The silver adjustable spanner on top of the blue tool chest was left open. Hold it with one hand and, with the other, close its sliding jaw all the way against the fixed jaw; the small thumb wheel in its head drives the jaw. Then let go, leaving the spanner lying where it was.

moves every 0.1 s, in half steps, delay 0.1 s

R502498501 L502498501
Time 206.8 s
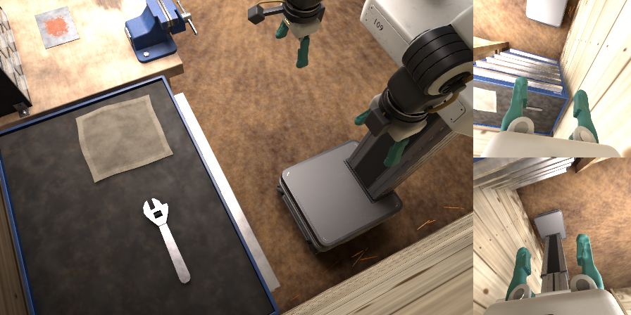C564 R529641379500600500457500590072e581542415 L560631320500600500543500410072e624540343

R502502501 L502502501
R502510501e500512500 L502510501e500512500
R503522503e502524501 L502522501e502524501
R503532503e502536501 L503532503e502536501
R503540500e498540499 L503540503e500540500
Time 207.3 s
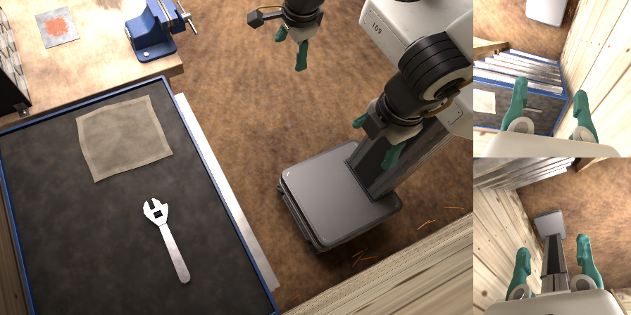C564 R529645379500600500457500590072e581546415 L560636320500600500543500410072e624544343

R503550500e495546496 L502550501e497544497
R502552501e495546496 L503552500e494546498
R502548501e497546497 L503548500e498544499
R502542501e500544500 L503542503e500544500
R503540503e502542501 L502540501e500544500
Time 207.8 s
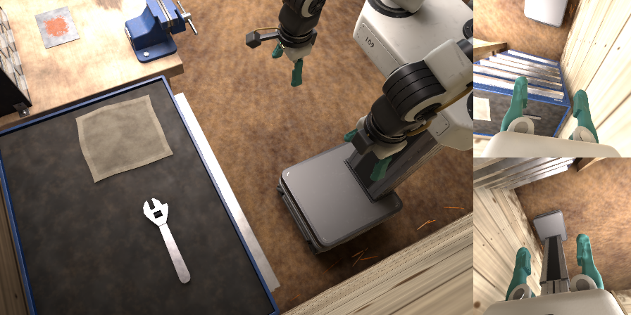C564 R529658379500600500457500590072e580558414 L560649320500600500543500410072e623556342

R503542503e500544500 L502542501e500544500
R502542501e498544499 L502542501e500544500
R500540500e500544500 L502540501e502542501
R502540501e500542500 L502540501e500542500
R502542501e500542500 L503542500e500542500
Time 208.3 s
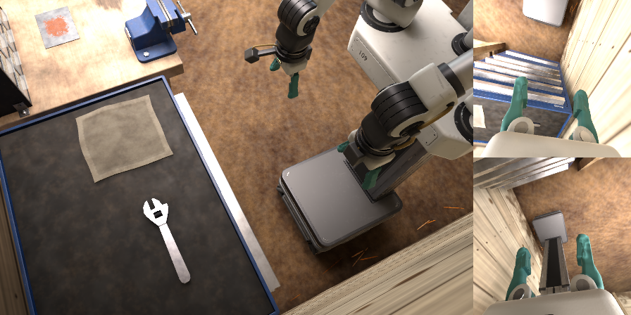C564 R529669379500600500457500590072e580569414 L560660320500600500543500410072e623567342

R503542500e500544500 L503542500e500544500
R503540500e500544500 L502540501e500544500
R502542501e500544500 L502542501e500544500
R502542501e500544500 L502542501e500544500
R502542501e500544500 L502542501e500544500
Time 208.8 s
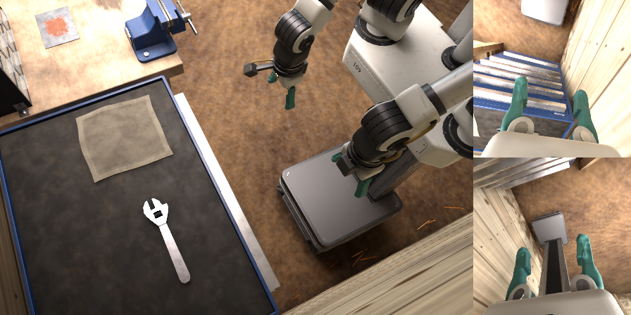C564 R529681379500600500457500590072e580580414 L560672320500600500543500410072e623578342

R502542501e500544500 L502540501e500544500
R502540501e502544501 L503540503e502544501
R502532501e505542504 L502532501e506542502
R502522501e506532505 L502522501e506534502
Re503516503 L502510501e503518500
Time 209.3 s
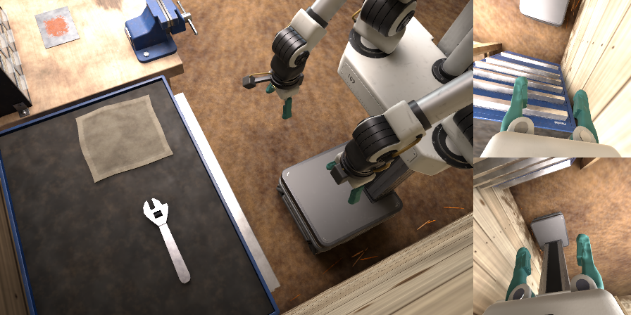C564 R529690379500600500457500590072e581591415 L560681320500600500543500410072e624589343

hold
R502500501
hold
hold
R483494483498490506486 L479498491496516505486
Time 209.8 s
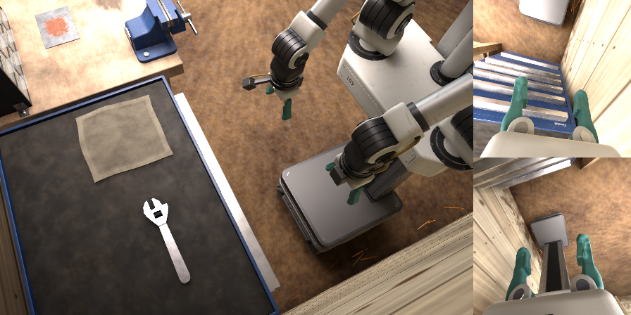C564 R529691379500600500457500590072e581592415 L560681320500600500543500410072e624590343

R461488463496480512471 L452496479495536509471
R436482440493470518500 L421494464490556512500
R418480423491460524460 L401494453486572514460
R410478414493454528476 L391496450482584516471
R409478413493452531483 L390496449476588517481
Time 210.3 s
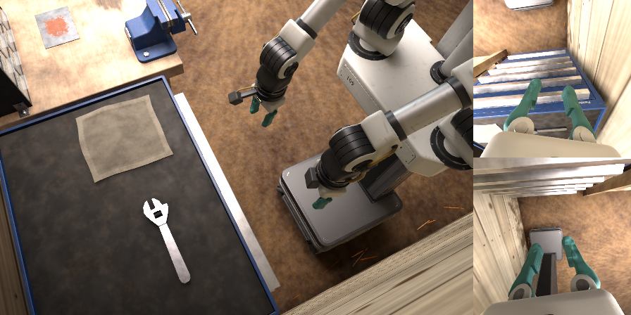C564 R512686363485599493433495574029e574595408 L539680310489599494493493401029e612593337

R410478414493450533500 L390496451472588516500
R413480416497450536484 L391496453467590515484
R417484422499452536500 L399498453466588513500
R418488423499452536500 L401500453463586511500
R420490424501454537500 L405502456457584509500
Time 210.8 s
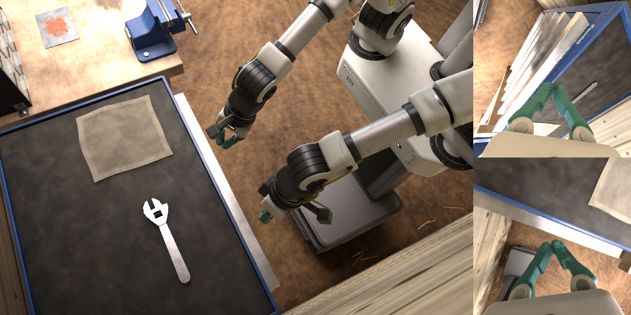C564 R489682341464591480412474539000e563604399 L512680298469594484428466440000e598603328

R425492428503456541500 L406504460454584506500
R429496432504456542500 L412506462451582504500
R433498437506458541500 L418506461448578504500
R436500440507460542500 L421508464445576501500
R439504442509462543500 L425510465442576499500
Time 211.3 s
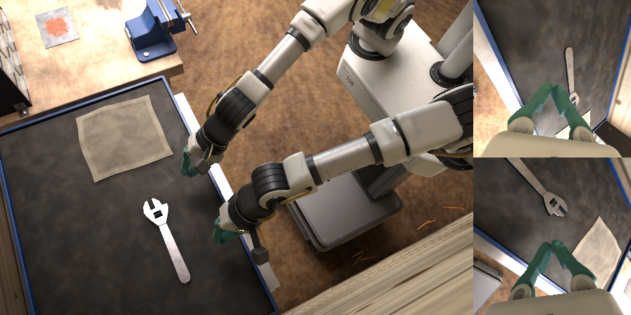C564 R470682323445577467418443504000e554617391 L489683287452584474412456519000e587616321

R442508445510462544500 L428512467439574496500
R445508447512464546500 L433514468437570495500
R454508455511470543500 L442514476441560496500
R464510465509476536500 L454512480447550495500
R475508474507480529500 L467508486457538496500
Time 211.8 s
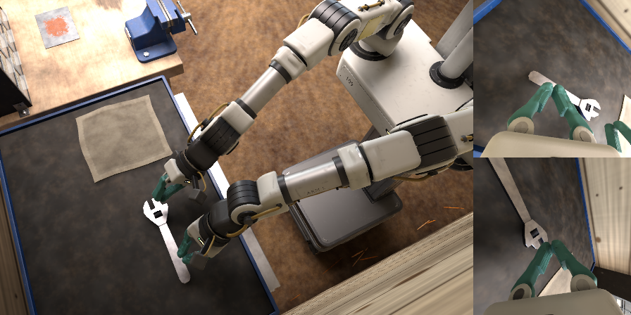C564 R457685310432558456446419476000e549632384 L472687280439571465440487579000e578631318

R481506485506486521500 L479504491468526497500
R492502494503494513500 L490502497483514499500
hold
L503498503
hold
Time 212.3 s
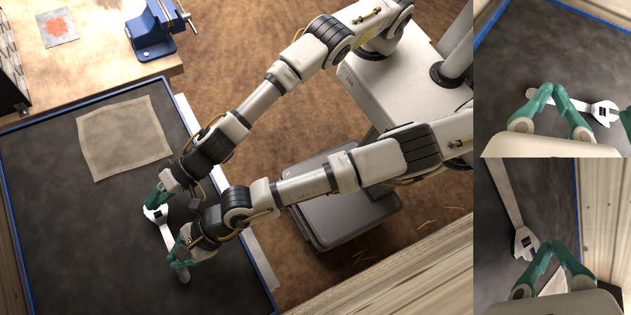C564 R454686308429553453456415471000e548637383 L469688278436567463450500587000e577635318

hold
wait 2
R505496504 L505496504
hold
R505496504
hold
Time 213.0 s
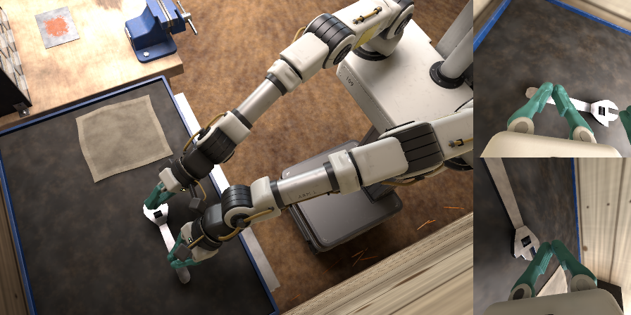C564 R454686308429553453456415471000e548637383 L469688278436567463450500587000e577634318

hold
R502520504 L502526504
R501538506 L501548506
R502538504 L501550506
R502520504 L502532504
R505510504 L505520504
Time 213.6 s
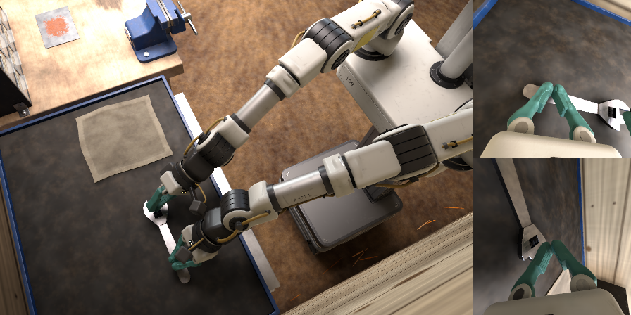C564 R454692308429553453456415471000e548640382 L469696279436567463450500587000e575639319

R505504504 L505514504
R503502503 L505512504
hold
hold
hold
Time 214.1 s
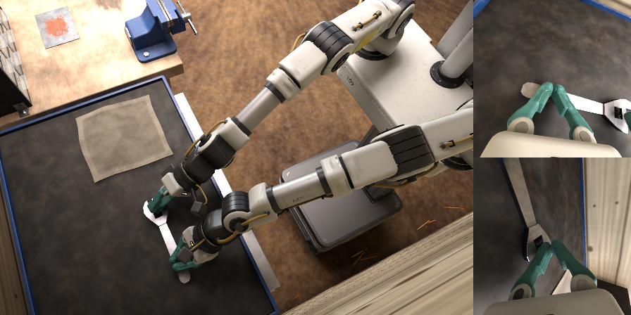C564 R454693309429553453456415471000e548641381 L469697279435566463450500587000e575639319

R499510502
R498518499
R504516493
R510510482
R514510473
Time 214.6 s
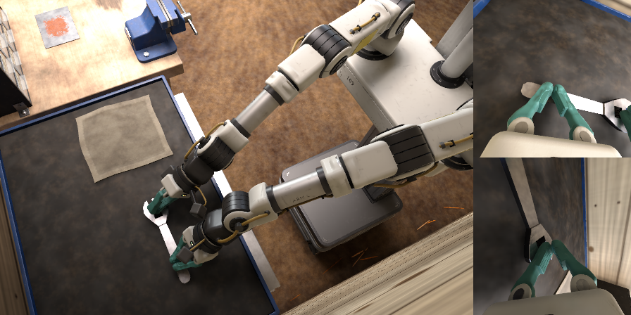C564 R454695308429552453456415471000e548644381 L469697279435566463450500587000e575639319

R516506471
R508498491
R497492510
R489498522
R491508521
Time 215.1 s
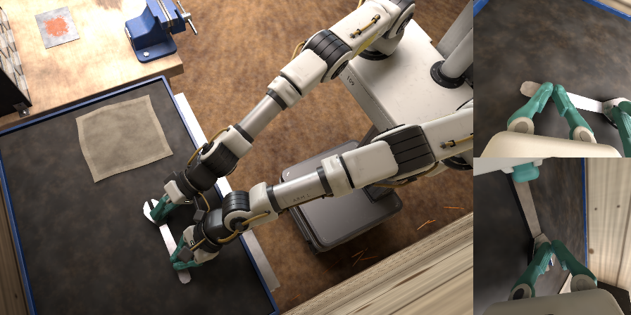C564 R455694306429553453456415471000e548644381 L469697279435566463450500587000e575639319

R499512504
R508510491
R513510477
R516506474
R508498491501498498500
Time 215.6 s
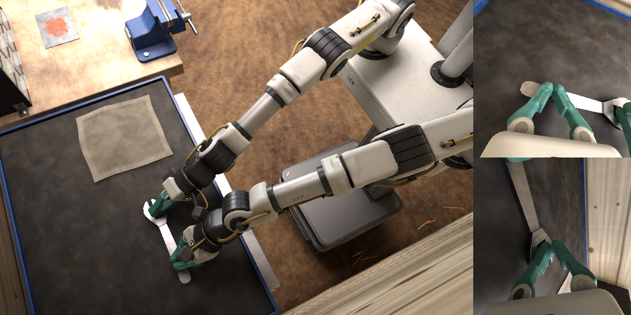C564 R455695305429552453457415471000e548646379 L469697279435566463450500587000e575639319

R497492510
R488498524
R489510522
R498512506
R507510488
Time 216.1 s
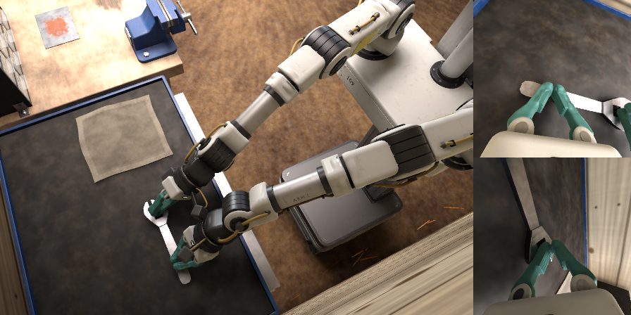C564 R454695308429552452457415471000e547644381 L469697279435566463450500587000e575639319

R513510477
R514506473
R507496488
R500486503
hold
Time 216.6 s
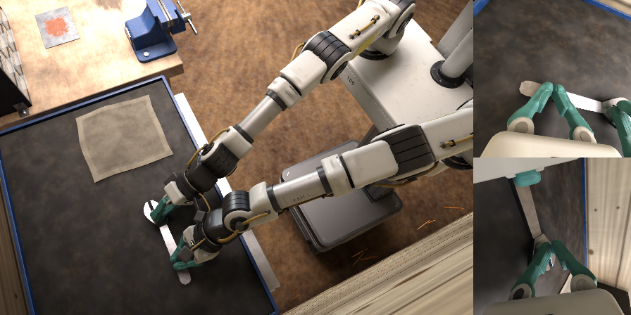C564 R456695304429553453456415470000e548645380 L469697279435566463450500587000e575639319

R499492504
hold
hold
hold
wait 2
R500500500
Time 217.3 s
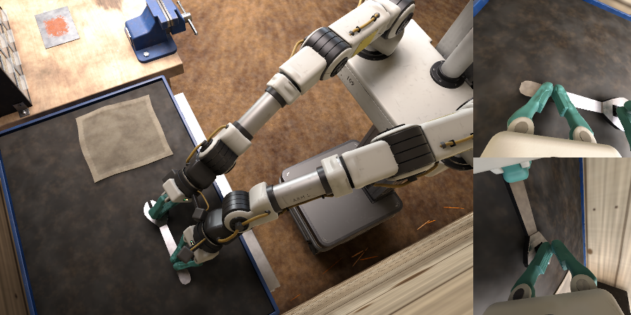C564 R455693305429553453456415470000e548644380 L469697279435566463450500587000e575639319

hold
hold
hold
R496504512
R492508522
R493512518
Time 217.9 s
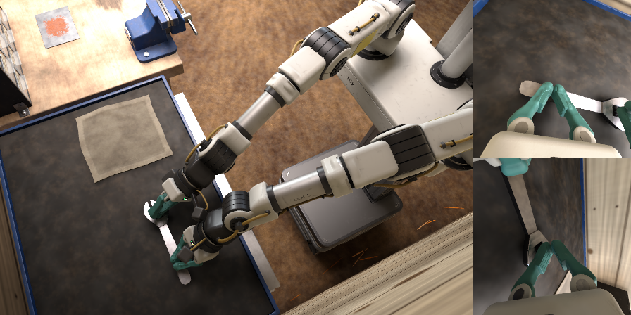C564 R454694307429553453456415470000e547644381 L469697279435566463450500587000e575639319

R499514504
R508512491
R512510482
R516510471
R516506474
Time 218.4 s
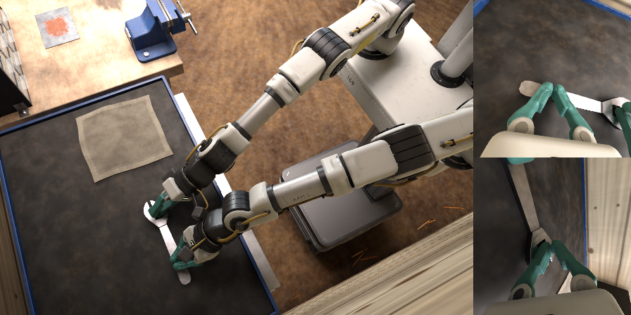C564 R455695305429552453457415471000e548646380 L469697279435566463450500587000e575639319

R508500491
R496494512
R487498525
R489508522
R499512504
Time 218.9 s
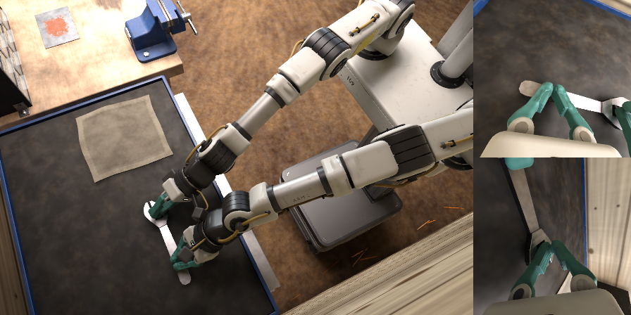C564 R455695307429553453456415471000e548645381 L469697279435566463450500587000e575639319

R507512488
R513510477
R516506474
R508500491
R497494510
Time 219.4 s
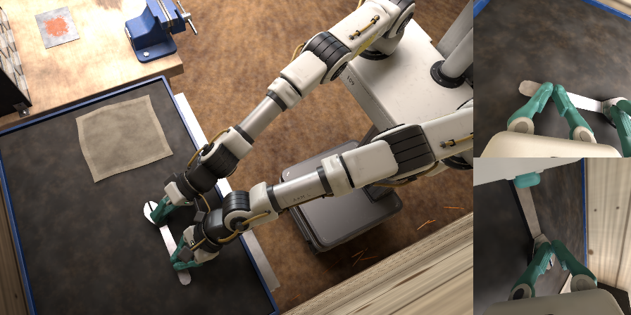C564 R456695304429553453457415470000e548647379 L469697279435566463450500587000e575639319

R488498524
R489508522
R499514504
R507512488
R515510476
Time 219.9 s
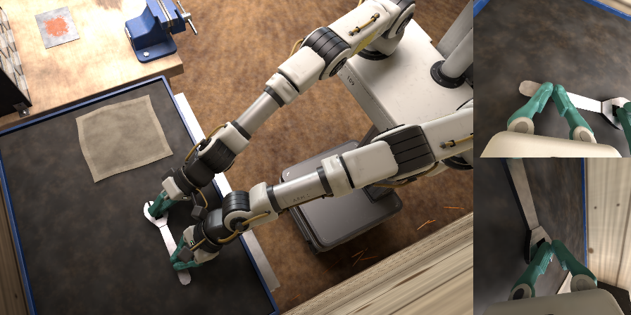C564 R455695306429552453457415471000e547646380 L469697279435566463450500587000e575640319

R516506474
R508498491
R497494510
R488500524
R489508522
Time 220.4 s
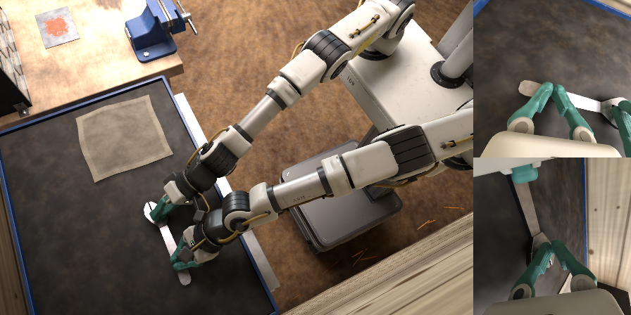C564 R455695306429553453456415470000e548645380 L469697279435566463450500587000e575639319

R498512506
R509510489
R513510477
R516506474
R506498489
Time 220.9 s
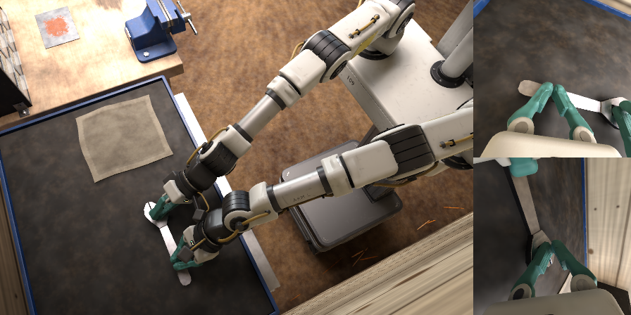C564 R456695304429552453457415471000e548647379 L469697279435566463450500587000e575639319

R497494510
R488498524
R489508522
R498514506
R509510489
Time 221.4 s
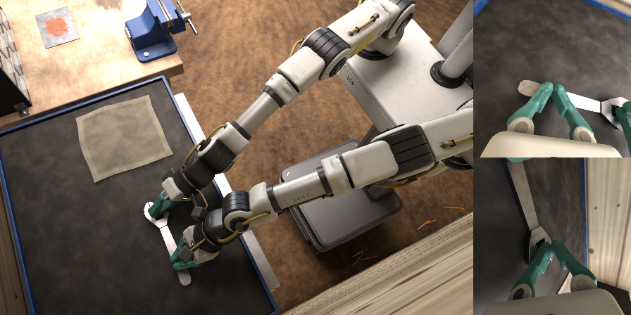C564 R454695307429552453457415471000e547645381 L469697279435566463450500587000e575639319

R513510477
R516506474
R507496488
R499488504
R496486512
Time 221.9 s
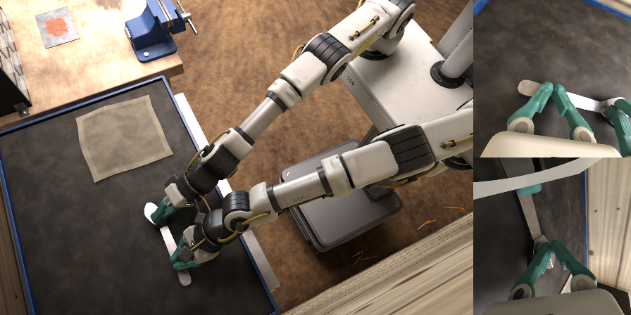C564 R456694304429553453456415470000e548646380 L469697279435566463450500587000e575639319

hold
R502498501
hold
R500498503
R496502512
R492508519
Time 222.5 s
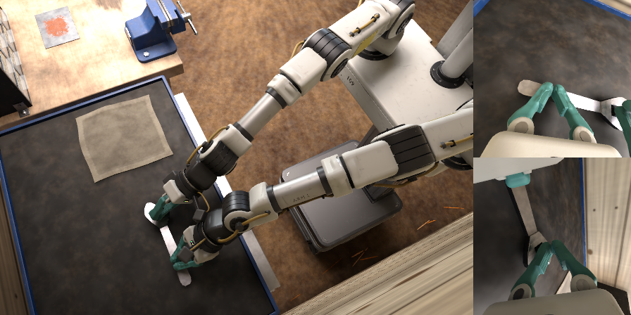C564 R456693305429553453456415471000e548644380 L469697279435566463450500587000e575639319

R495514516
R498514506
R506512492
R511510480
R514508473
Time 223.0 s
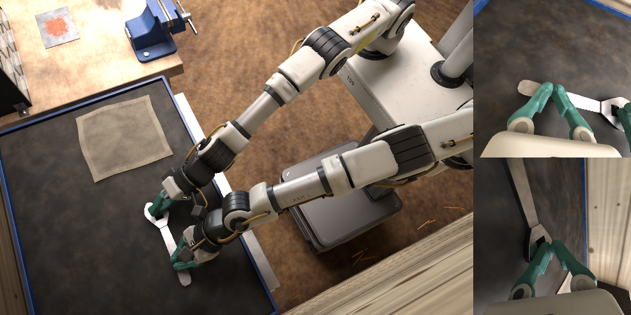C564 R455695307429552453457415471000e548645380 L469697279435566463450500587000e575639319

R514506473
R509496486
R502486501
R498484509
hold
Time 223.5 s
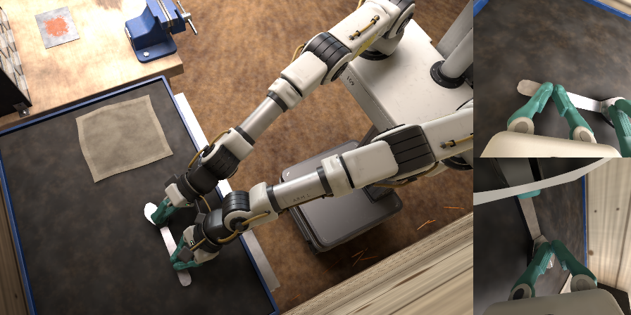C564 R456693304429553453456415470000e548645380 L469697279435566463450500587000e575639319

hold
R500500500
hold
hold
R502482501 L501494498
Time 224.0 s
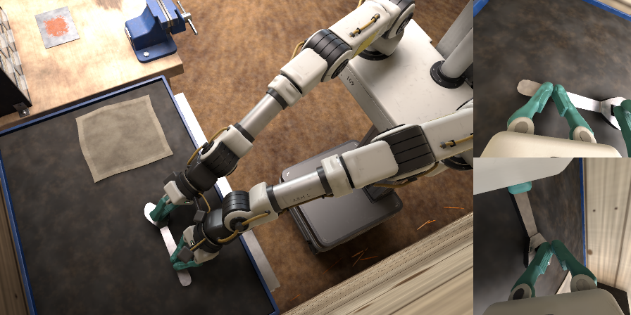C564 R456693304429553453456415470000e548645380 L469697279435566463450500587000e575639319

R503462503500500500536 L503474500500500500530
R511438509 L514444501
R526422522500500500540 L532422508500500500540
R546418535500500500540 L555416514500500500540
R559430548500500500540 L573426518500500500540
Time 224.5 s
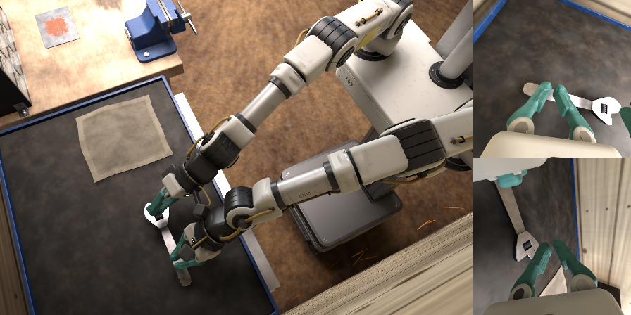C564 R459680306429553453456415471026e553628383 L472686279435567463450500587026e581625319

R562448551500500500533 L577444519500500500533
R560466547 L572464520
R546480535 L556480517
R531490525 L540490512
R515498513 L521496506
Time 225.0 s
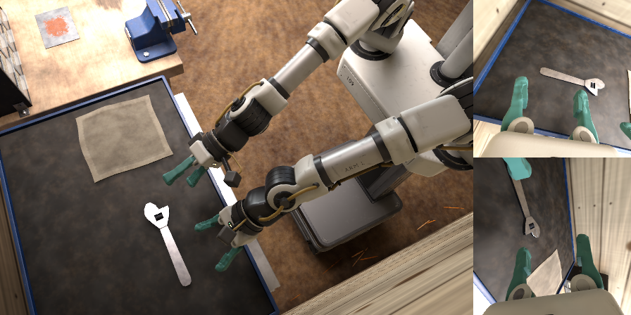C564 R473669317429552453456415471072e567611386 L490675284435566463450500587072e593608324

R506500505
hold
hold
hold
hold
R503498503
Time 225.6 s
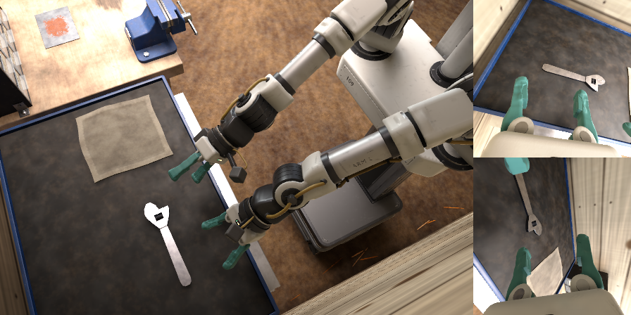C564 R474669318429553453456415471072e567610386 L491675284435567463450500587072e593607325

R506498502
hold
R503498503
hold
hold
hold
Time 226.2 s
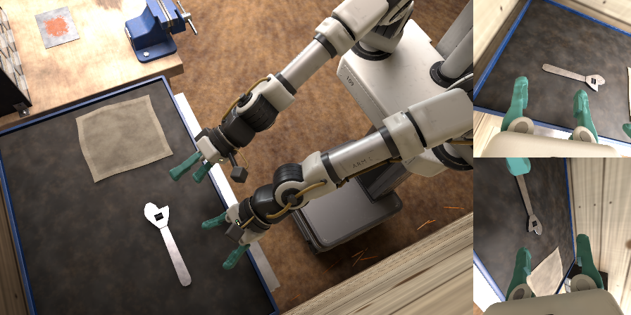C564 R474669318429553453456415471072e568610386 L491675284435567463450500587072e593607325

hold
hold
hold
hold
hold
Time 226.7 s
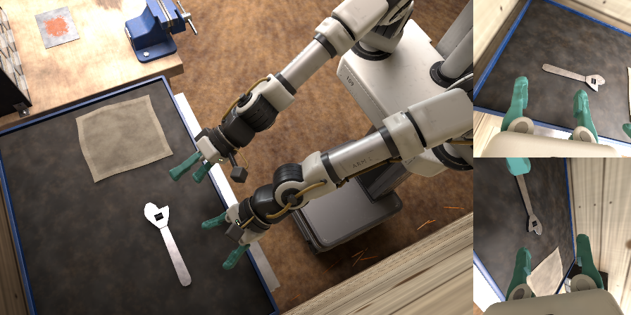C564 R474669318429553453456415471072e568610386 L491675284435567463450500587072e593607325

done
